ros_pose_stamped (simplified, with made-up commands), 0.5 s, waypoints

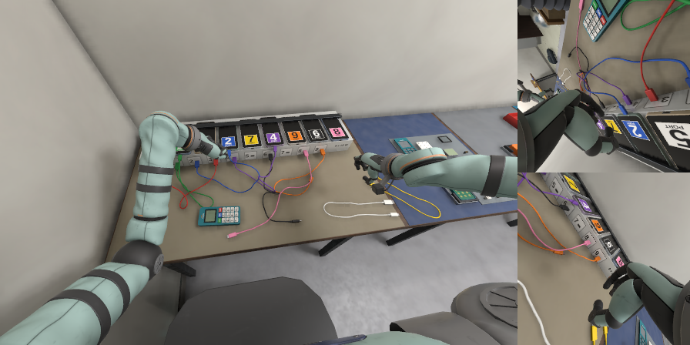R 430 -389 864, 6 -13 -99, 99 11 5, 14, tips 14 21 91, 14 58 92, 5 37 62. L 584 44 894, 80 -27 -53, 54 71 45, 12, tips 14 -22 91, 14 -57 92, 5 -37 62. Base. Head -9 46. Camera 151 -14 1332, 57 -10 -81, -15 -99 2
right_pose: {position: {x: 0.4304, y: -0.3895, z: 0.8637}, orientation: {x: 0.666, y: 0.742, z: -0.029, w: 0.068}}
right_gripper: {position: 0.0141}
right_thumb: {thumb_x: 0.0141, thumb_y: 0.0207, thumb_z: 0.0907}
right_index: {index_x: 0.0141, index_y: 0.0581, index_z: 0.0921}
right_middle: {middle_x: 0.0055, middle_y: 0.0368, middle_z: 0.0622}
left_pose: {position: {x: 0.5837, y: 0.0436, z: 0.8937}, orientation: {x: 0.378, y: 0.790, z: 0.058, w: 0.480}}
left_gripper: {position: 0.0124}
left_thumb: {thumb_x: 0.0141, thumb_y: -0.0218, thumb_z: 0.0905}
left_index: {index_x: 0.0142, index_y: -0.0570, index_z: 0.0916}
left_middle: {middle_x: 0.0053, middle_y: -0.0366, middle_z: 0.0623}
base: {forward: 0.0000, left: 0.0000, turn_left: 0.000}
head: {pan: -0.149, tilt: 0.798}

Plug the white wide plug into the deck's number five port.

right_pose: {position: {x: 0.3596, y: -0.5139, z: 0.8412}, orientation: {x: 0.751, y: 0.658, z: -0.037, w: 0.036}}
right_gripper: {position: 0.0148}
right_thumb: {thumb_x: 0.0140, thumb_y: 0.0201, thumb_z: 0.0912}
right_index: {index_x: 0.0141, index_y: 0.0581, index_z: 0.0920}
right_middle: {middle_x: 0.0055, middle_y: 0.0368, middle_z: 0.0623}
left_pose: {position: {x: 0.5838, y: 0.0437, z: 0.8936}, orientation: {x: 0.378, y: 0.790, z: 0.058, w: 0.479}}
left_gripper: {position: 0.0126}
left_thumb: {thumb_x: 0.0141, thumb_y: -0.0216, thumb_z: 0.0906}
left_index: {index_x: 0.0138, index_y: -0.0568, index_z: 0.0920}
left_middle: {middle_x: 0.0053, middle_y: -0.0367, middle_z: 0.0621}
base: {forward: 0.0000, left: 0.0000, turn_left: -0.001}
